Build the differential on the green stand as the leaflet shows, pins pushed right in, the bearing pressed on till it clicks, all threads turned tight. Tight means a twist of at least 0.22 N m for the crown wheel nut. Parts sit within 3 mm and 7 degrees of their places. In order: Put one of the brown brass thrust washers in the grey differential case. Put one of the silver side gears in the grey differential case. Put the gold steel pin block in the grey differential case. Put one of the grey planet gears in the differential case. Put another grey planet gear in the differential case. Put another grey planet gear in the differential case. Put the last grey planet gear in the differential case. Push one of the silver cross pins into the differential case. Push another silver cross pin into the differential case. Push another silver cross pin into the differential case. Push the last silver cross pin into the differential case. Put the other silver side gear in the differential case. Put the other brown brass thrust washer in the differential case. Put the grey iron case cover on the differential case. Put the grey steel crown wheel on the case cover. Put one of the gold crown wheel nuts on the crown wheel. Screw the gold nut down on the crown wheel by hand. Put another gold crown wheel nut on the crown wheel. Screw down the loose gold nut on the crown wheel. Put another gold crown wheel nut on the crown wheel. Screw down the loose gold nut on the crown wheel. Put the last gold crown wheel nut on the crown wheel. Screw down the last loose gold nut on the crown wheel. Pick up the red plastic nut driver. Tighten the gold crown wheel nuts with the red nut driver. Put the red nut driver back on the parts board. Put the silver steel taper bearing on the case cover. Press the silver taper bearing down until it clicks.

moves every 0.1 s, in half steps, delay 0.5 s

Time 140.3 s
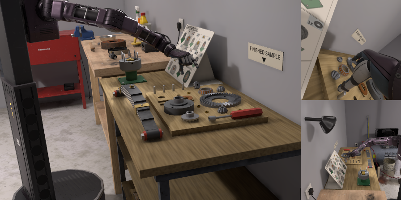C518 R539600667531592475572461443058t514491604i512588604m505536562r492534555l482533550e457537658

Rt500513501i500488501
Rt500511500i500488500
Rt500512500i500487500
Rt500512500i500489500
Rt500510500i500493500
Rt500509500i500495500
Rt500498500i500497500
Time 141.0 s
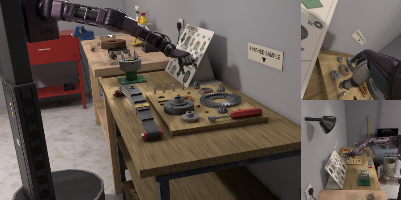C518 R539600667531592475572461443039t513503605i513574605m505536562r492534555l482533550e457537658

Rt500505499i501490498m500500499r500500499l500500499
Rt500502499i500497499m499500500r500500501l501500500
Rt501510498i501492498m500500498r500500499l500500499
Rt500502500i500500501m500500501r500500501l500500501
Rt500507499i500493499m500500499r500500499l500500499
